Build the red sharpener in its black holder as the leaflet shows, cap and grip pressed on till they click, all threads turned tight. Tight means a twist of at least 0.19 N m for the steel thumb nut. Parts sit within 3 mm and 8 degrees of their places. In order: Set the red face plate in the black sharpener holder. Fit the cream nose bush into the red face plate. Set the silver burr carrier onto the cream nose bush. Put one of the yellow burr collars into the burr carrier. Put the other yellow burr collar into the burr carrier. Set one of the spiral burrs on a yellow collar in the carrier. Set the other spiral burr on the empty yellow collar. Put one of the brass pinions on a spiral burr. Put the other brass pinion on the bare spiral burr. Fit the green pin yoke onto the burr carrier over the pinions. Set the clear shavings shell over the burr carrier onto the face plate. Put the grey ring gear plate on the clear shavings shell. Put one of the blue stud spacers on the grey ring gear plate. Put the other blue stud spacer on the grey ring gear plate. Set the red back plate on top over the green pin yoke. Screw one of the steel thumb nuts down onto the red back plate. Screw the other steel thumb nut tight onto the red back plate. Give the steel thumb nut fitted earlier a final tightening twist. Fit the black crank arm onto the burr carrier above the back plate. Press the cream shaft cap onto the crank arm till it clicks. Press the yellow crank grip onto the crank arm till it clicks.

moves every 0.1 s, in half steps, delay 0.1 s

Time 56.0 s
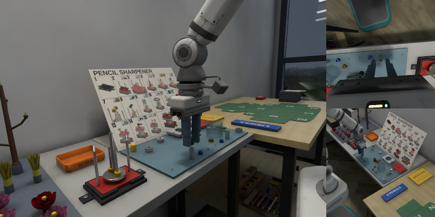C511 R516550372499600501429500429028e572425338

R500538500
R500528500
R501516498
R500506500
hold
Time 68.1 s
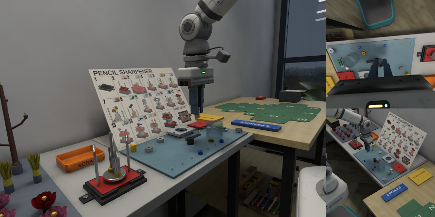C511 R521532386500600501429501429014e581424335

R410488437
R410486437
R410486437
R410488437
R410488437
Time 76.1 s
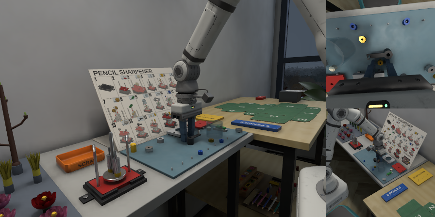C511 R518560408499600501429500429025e560434361

hold
hold
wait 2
R499480498
R496460493
R485442474
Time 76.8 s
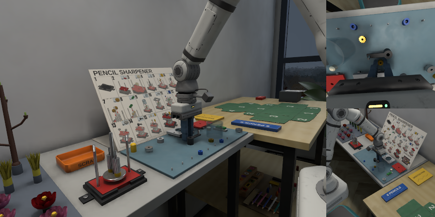C511 R518559408499600501429500429015e561433360

R470436455
R456434439
R451438429
R447442425
R447444425
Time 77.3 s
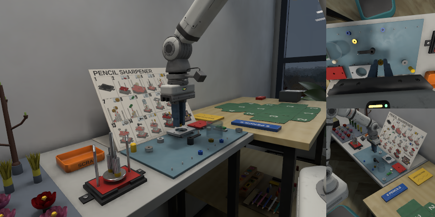C511 R509542396499600501429500429015e566428348

R447442425
R448442424
R448442424
R448444424
R447444425
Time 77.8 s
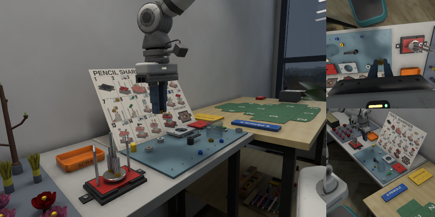C511 R495527376499600501429500429015e568426338

R447444425
R447448425
R451456429
R458480439
R465504450
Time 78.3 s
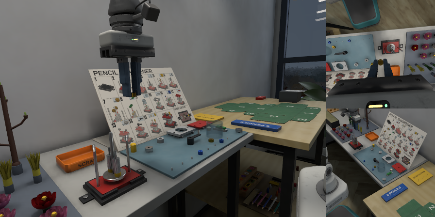C511 R480512356499600501429500429015e566426333

R473526465
R480540475
R488548484
R493550488
R497552491
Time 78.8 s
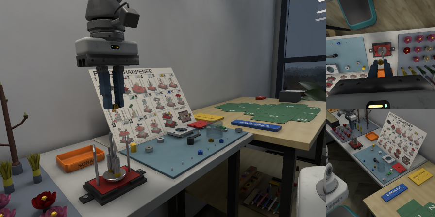C511 R474519347499600500429500429015e559428332

R497552495
R499552498
R498550499
R498544499
R500536500
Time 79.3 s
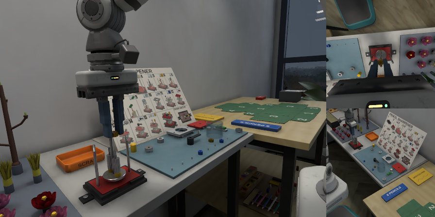C511 R473534345499600500429500429015e553430332

R502522501
hold
hold
hold
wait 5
R500506500
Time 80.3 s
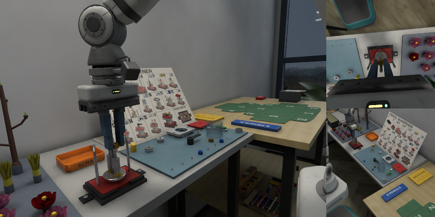C511 R473539345499600500429500429015e551431333

R500512500
R500518500
R500520500
R500520500
R501516498
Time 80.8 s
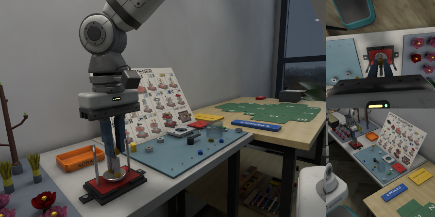C511 R473543345499600500429500429015e549432333

R501510498
hold
hold
hold
R500500500500500500510
R500500500500500500509
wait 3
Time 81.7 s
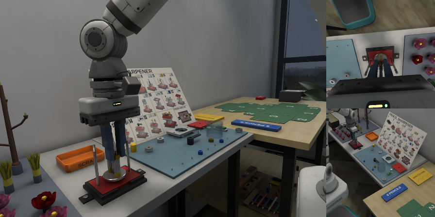C511 R473545345499600500429500429015e548433333

hold
hold
hold
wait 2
R500472500
R501444502
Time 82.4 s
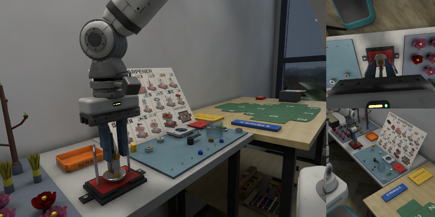C511 R473544345499600500429500429024e548433333

R510422509
R521422519500496500505
R546456541500478500500
R567500562500456500500
R578526574500450500500
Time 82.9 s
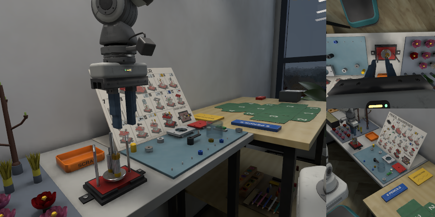C511 R480529351499600500438499422029e559428333

R580534574501454498500
R580536573501456498500
R578536572502456499500
R580536573502456501500
R580536574500456500500
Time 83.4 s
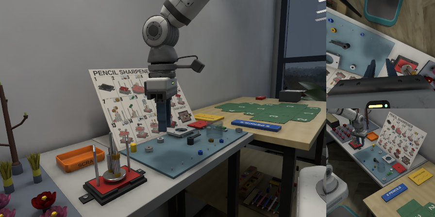C511 R501538371499600500476500403029e568426337

R578536574501456498500
R578538574502456499500
R580538573502456499500
R580536573501456498500
R573534570500458500500
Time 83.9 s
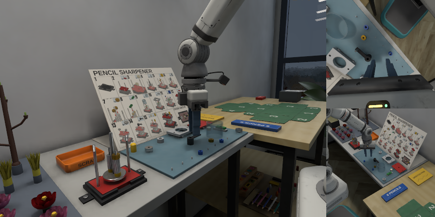C511 R523548390499600500516500401029e572426343

R565530562500464500500
R551522547502472499500
R532516533502480499500
R516508517
hold
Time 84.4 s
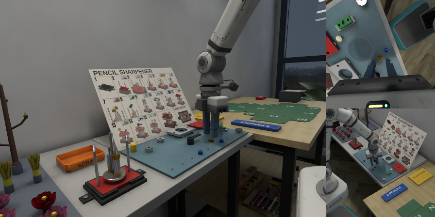C511 R537555403499600499542500409029e573428352

hold
hold
hold
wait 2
R500512500
R500524500
